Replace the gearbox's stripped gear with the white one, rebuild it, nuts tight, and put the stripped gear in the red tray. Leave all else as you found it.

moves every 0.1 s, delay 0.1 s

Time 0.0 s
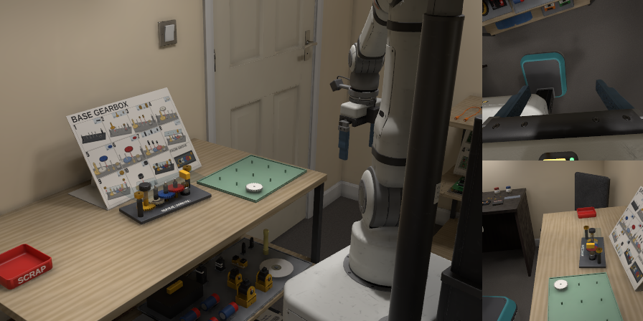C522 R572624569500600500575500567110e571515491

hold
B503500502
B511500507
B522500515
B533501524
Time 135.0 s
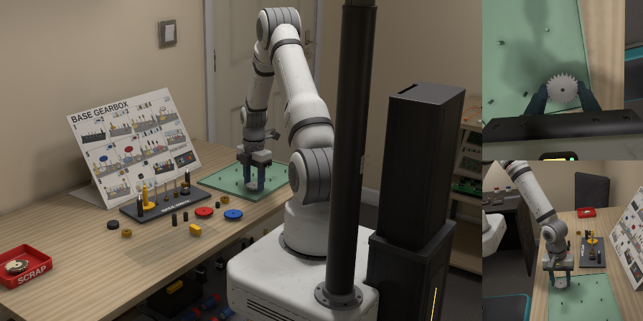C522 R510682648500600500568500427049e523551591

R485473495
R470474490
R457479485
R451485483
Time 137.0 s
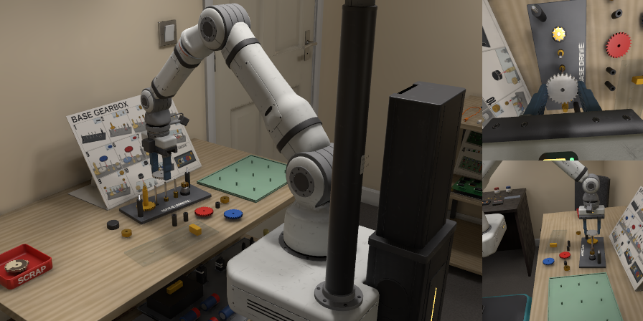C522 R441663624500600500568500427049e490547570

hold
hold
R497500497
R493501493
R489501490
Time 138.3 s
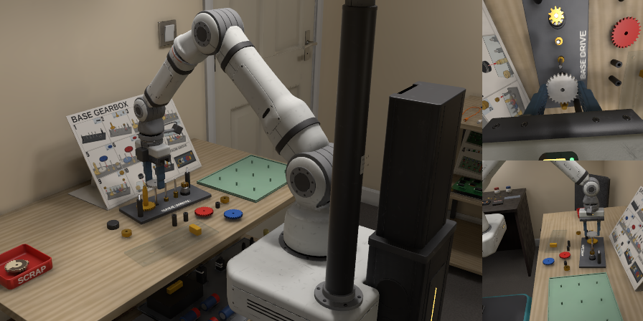C522 R436668620500600500568500427049e487550570

hold
R500509500
R500520500
R500530500
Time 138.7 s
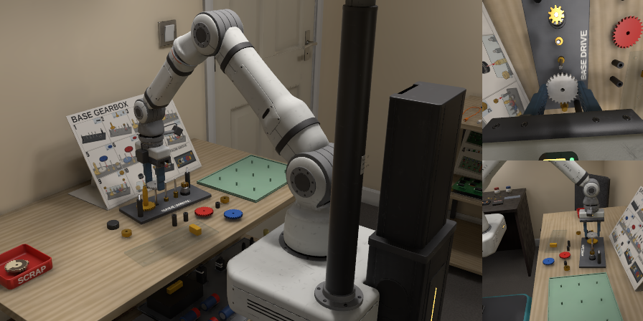C522 R436671620500600500568500427049e486550570

R500530500
R500522500
R500512500
R500504500
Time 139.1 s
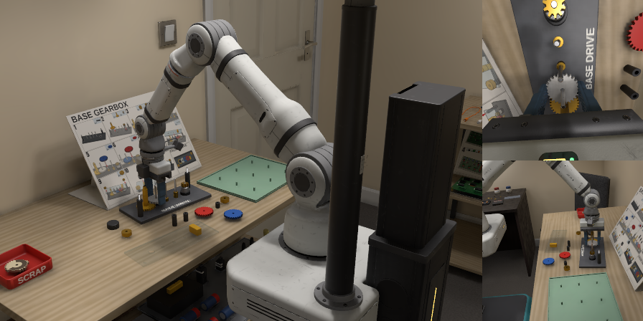C522 R436681620500600500568499427049e483557573

hold
hold
R501502500500500500511
hold
R500501500
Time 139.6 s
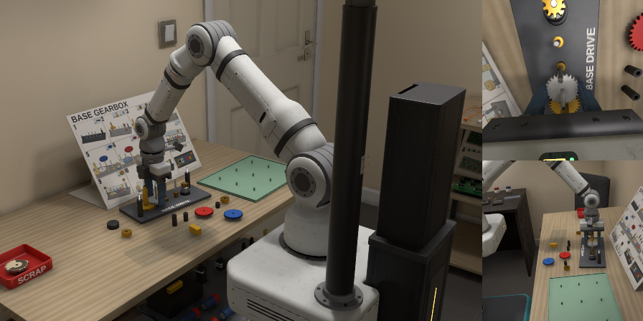C522 R436682620500600500568500427053e483557574

hold
R500494499
R500486500
R500476500
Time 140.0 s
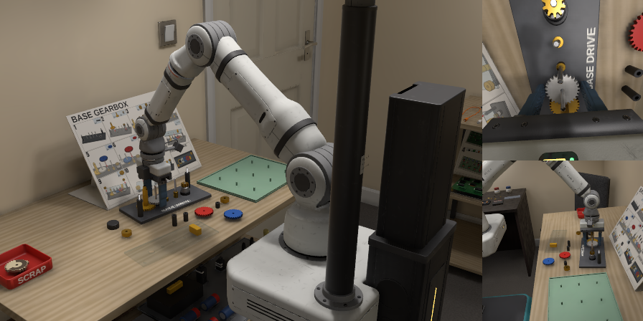C522 R436681620500600500568500427060e483557574

R500468500
R501464500
R500463500
R509471498500501500503
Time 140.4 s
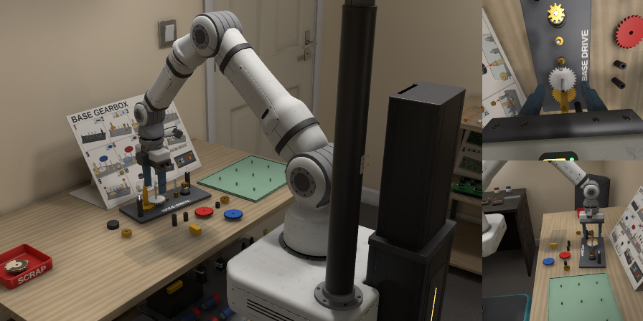C522 R436669620500600500568500427060e486550570

R526484493
R542499489500500500500
R549511487
R551518486
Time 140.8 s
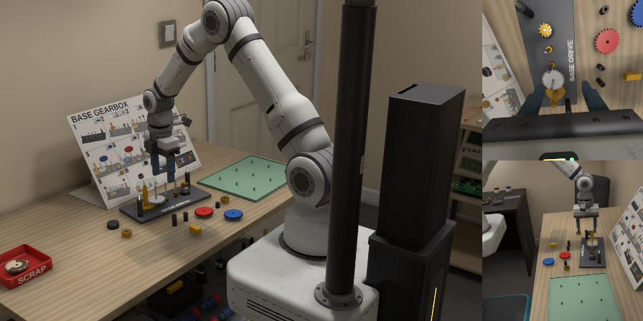C522 R446662618500600500568500426063e494542566

R552520486
R553519485
R553519485
R552519486
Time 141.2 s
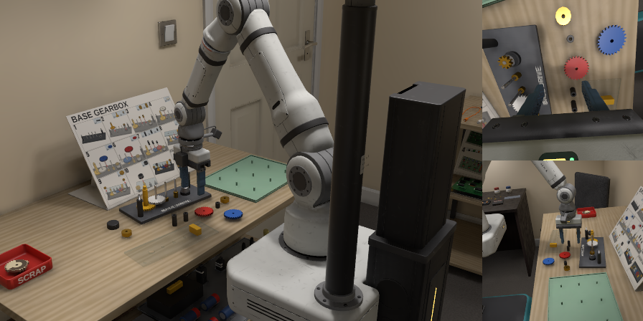C522 R467670612499600500568500427063e502538567

R551519486
R545517488
R534512491
R521507494
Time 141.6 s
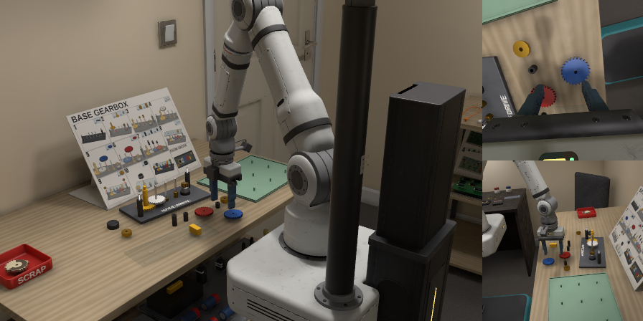C522 R488678606499600500568501427063e509536570

R509503497
hold
hold
R500510501
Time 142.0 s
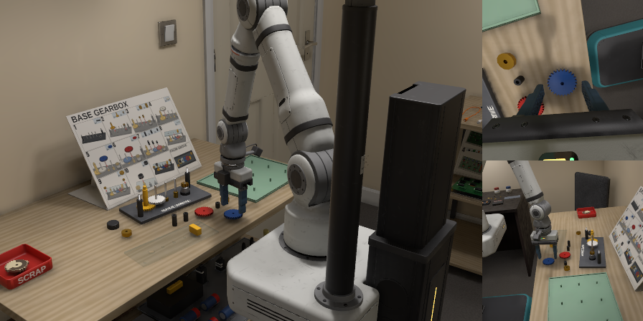C522 R494680605500600500568500427063e512536571

R500518500
R500518500
R499510500
R500504500
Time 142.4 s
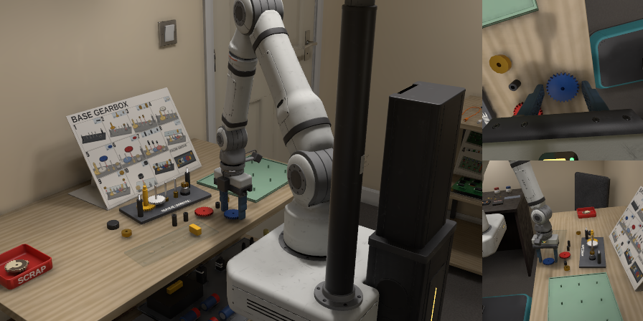C522 R494685605500600500568500427063e509540575

hold
hold
R500499500500500500460
R500499500500500500460
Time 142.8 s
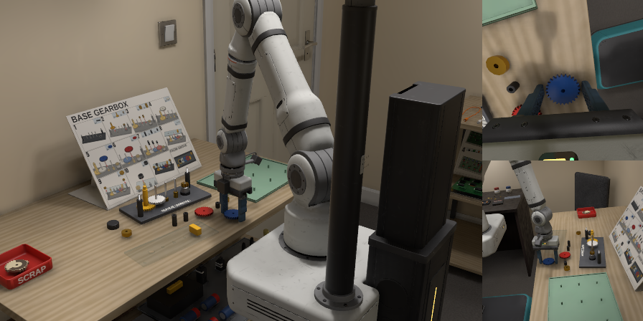C522 R494686605500600500568500427063e509541576

R500500500500500500460
R500500499500500500460
R500500499500500500490
R500500500500500500490
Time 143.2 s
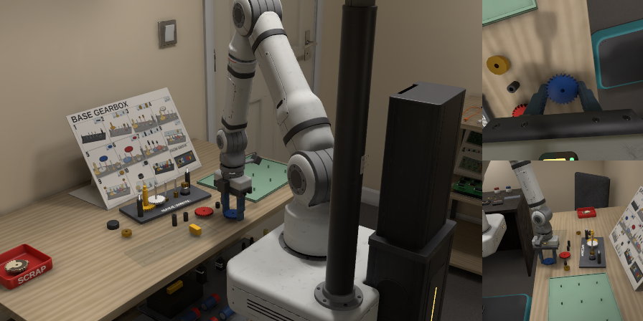C522 R494686605500600500568500426050e509541575

R500500500500500500490
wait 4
R500496500
R499491501
R490481506
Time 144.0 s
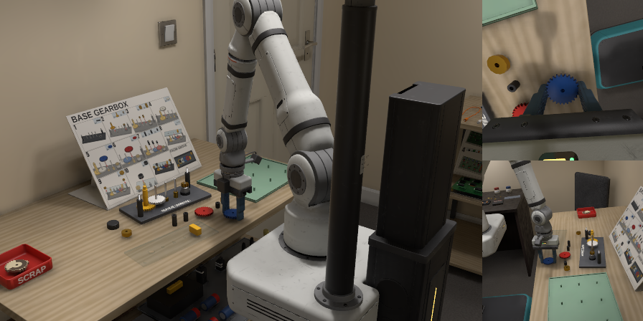C522 R493685605500600500568500426050e509540575

R479474512
R468473518
R462476521
R459478523
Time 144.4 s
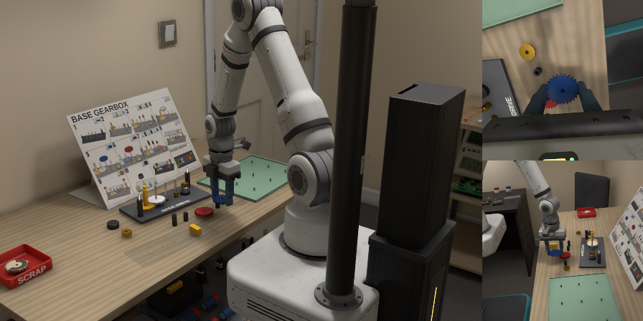C522 R484675610500600500568500427050e509537570

R458478524
R458478524
R458478523
R458478523
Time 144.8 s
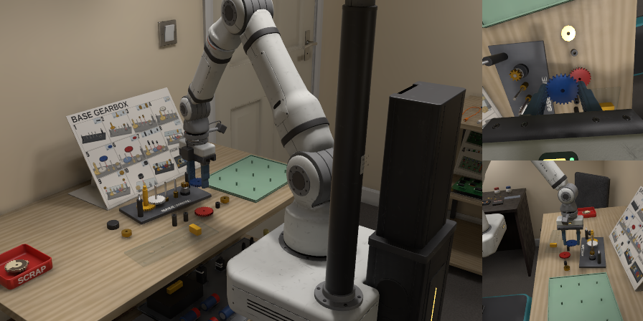C522 R466666620500600500568500427050e503538569

R459480523
R464492520
R472504516
R484509510
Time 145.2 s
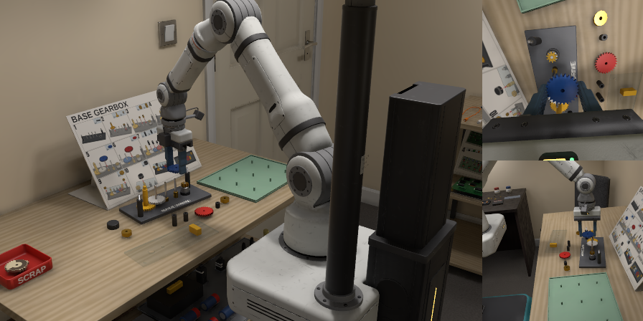C522 R450660629500600500568500427050e497544571

R494507504
R500504500
hold
hold
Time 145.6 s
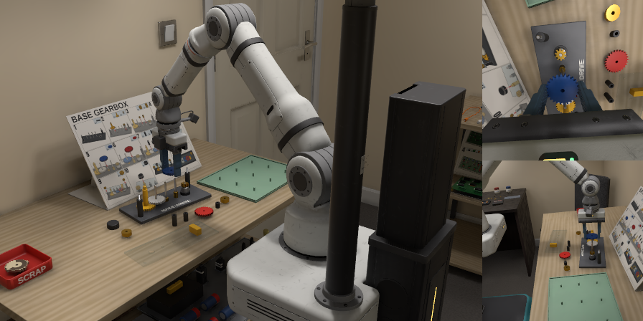C522 R448663630500600500568500427050e494547573

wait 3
R497500497
R493501493
R489501490
R488502489
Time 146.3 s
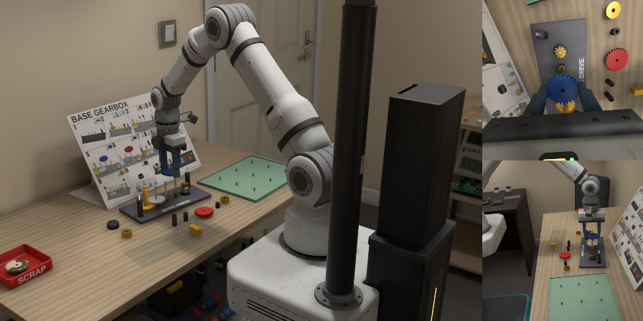C522 R446663629500600500568500427050e493547573

R492506493
R497511497
R500511500
R501508500
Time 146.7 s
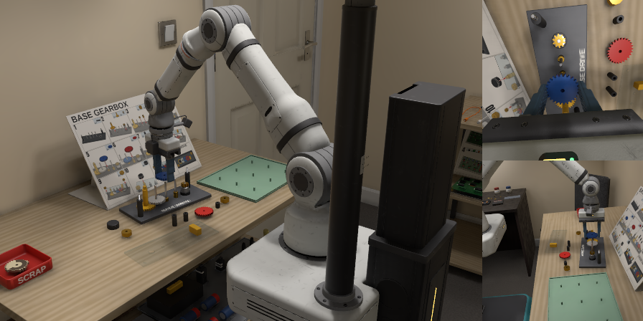C522 R443666626500600500568500427050e491549572

R501505500
hold
hold
hold
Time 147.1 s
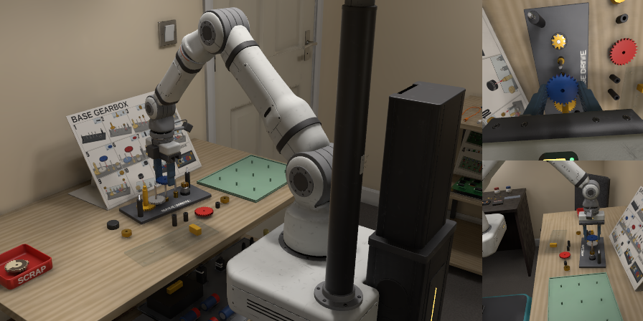C522 R443669626500600500568500427050e490550573

hold
hold
R500508500
R500516500
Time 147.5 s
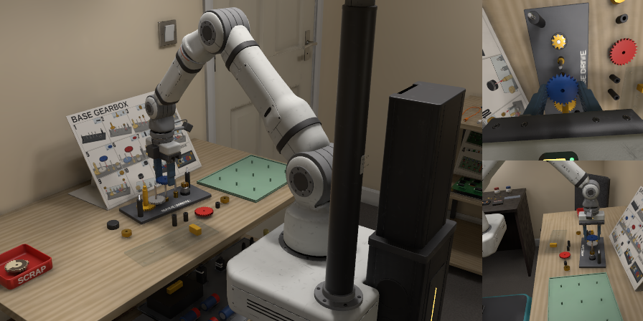C522 R443668626500600500568500427050e490550573

R500524500
R500525500
R500520500
R500511500
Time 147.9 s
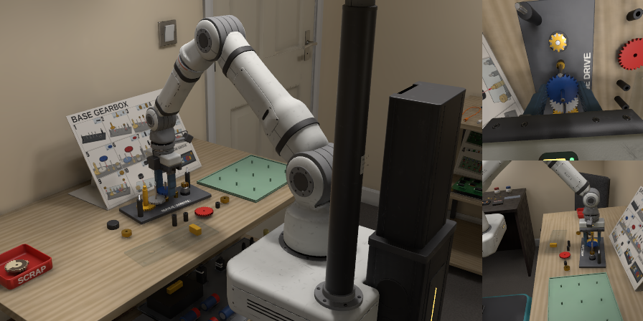C522 R443678626500600500568500427050e488554576

R500504500
hold
hold
R500501500500500500510
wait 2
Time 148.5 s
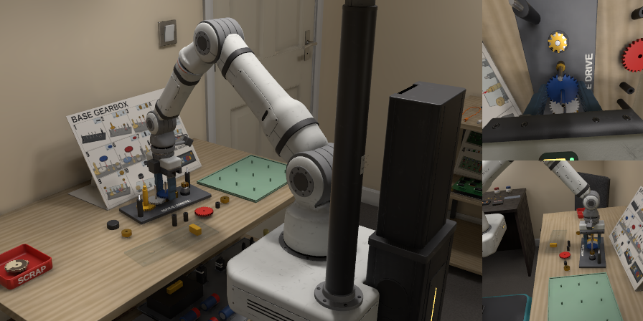C522 R443680626500600500568500427050e487556577

hold
hold
hold
R500494500
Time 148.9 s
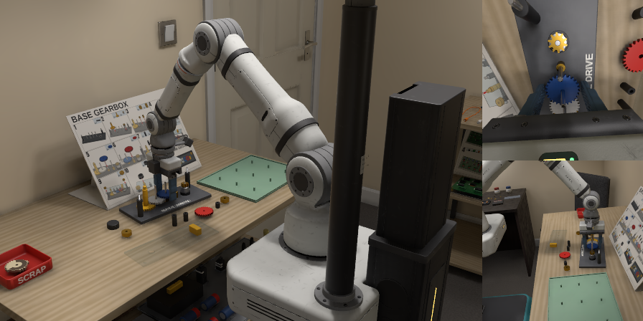C522 R443680626500600500568500427060e487556577

R500484500
R500472500
R501464499
R507466496500500500503
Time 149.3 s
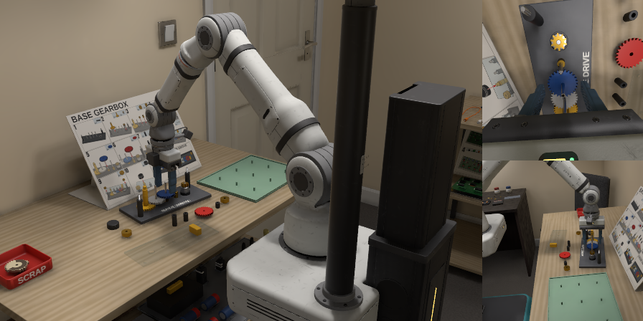C522 R443672626500600500568500427060e488553575

R519476489
R530488483
R537498478
R540504476
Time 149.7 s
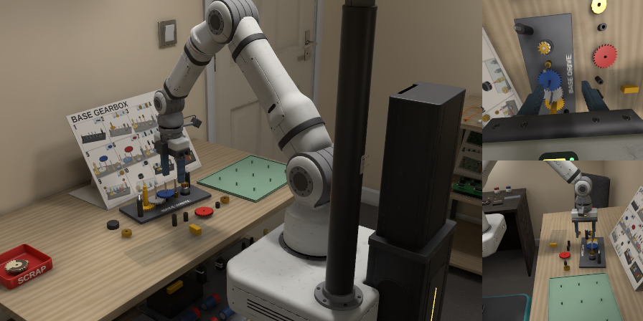C522 R452664621500600500568500427063e495543569

R542507475
R539512477
R533520480
R522528487
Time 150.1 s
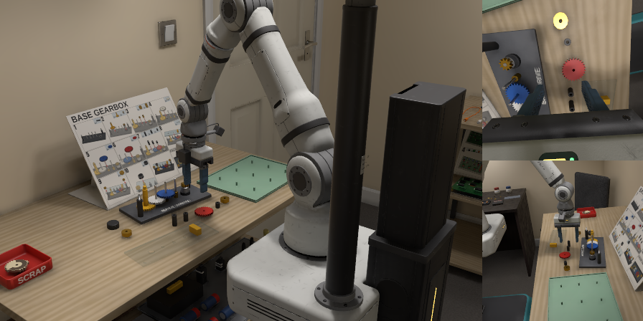C522 R468668612499600500568501427063e503536565

R510533494
R503528498
R500514500
R500503500
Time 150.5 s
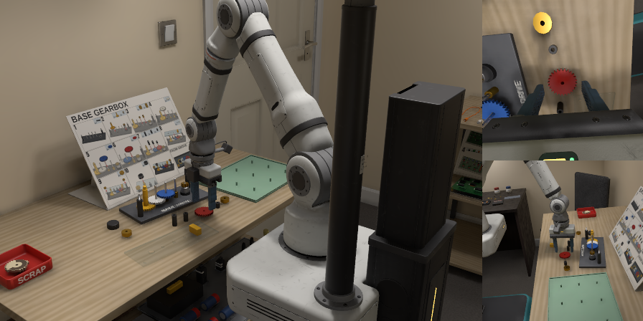C522 R472680609500600500568500427063e501541570

hold
hold
R500509500
R500517500
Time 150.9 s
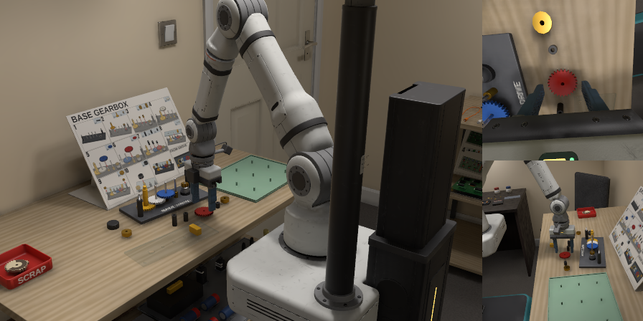C522 R472680609500600500568500427063e500541571

R500517500
R500511500
hold
hold
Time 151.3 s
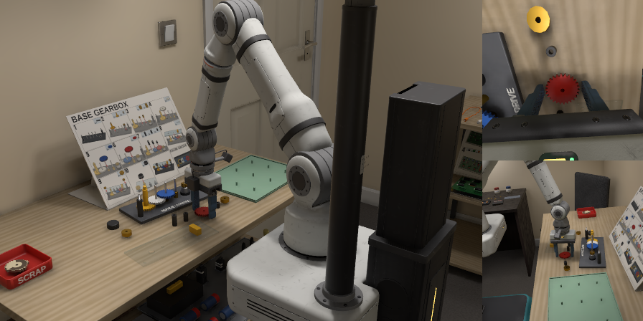C522 R472686609500600500568500427063e498545574

hold
R500500500500500500460
R500500500500500500460
R500500500500500500460
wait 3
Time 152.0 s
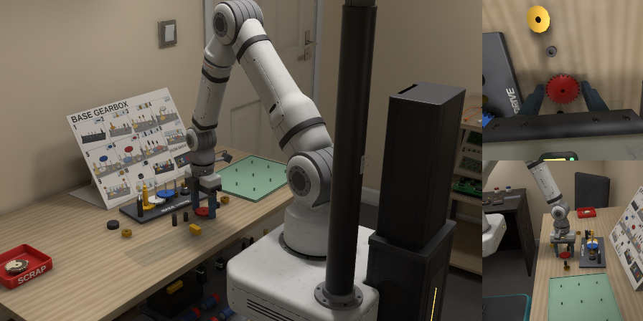C522 R472686609500600500568500427063e498545574

R500500500500500500460
R500500500500500500490
R500500500500500500490
R500500500500500500490
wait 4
R500496500
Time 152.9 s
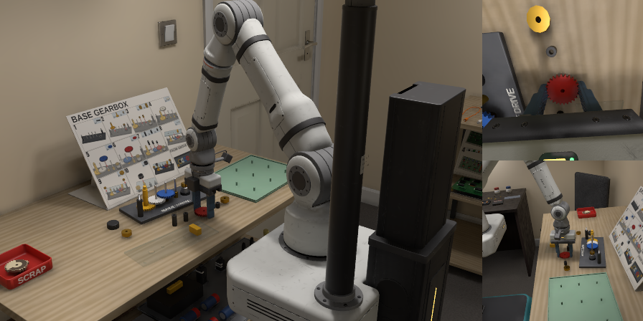C522 R472686609500600500568500427050e498545574

R499490501
R494478509
R487467520
R480463531
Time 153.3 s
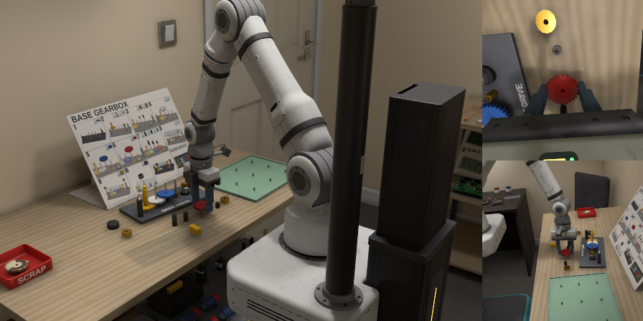C522 R471680612500600500568500427050e499543572

R476464536
R474466539
R475468539
R477480535
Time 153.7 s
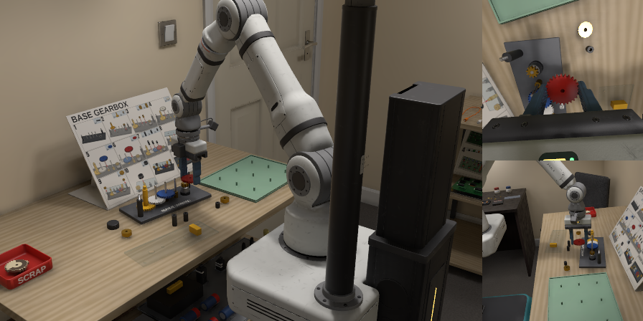C522 R461665626500600500568500427050e500542571

R481493529
R488503517
R496506507
hold
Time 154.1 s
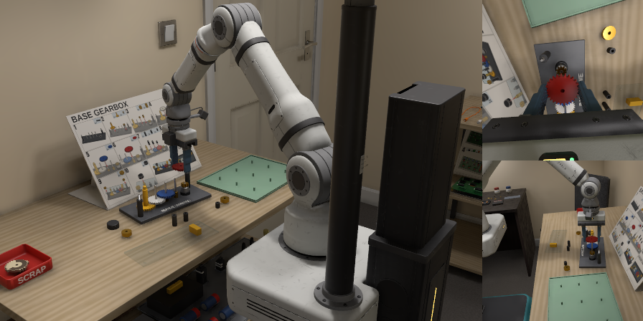C522 R454662637500600500568500427050e497547576

hold
hold
R497500496
R493501493
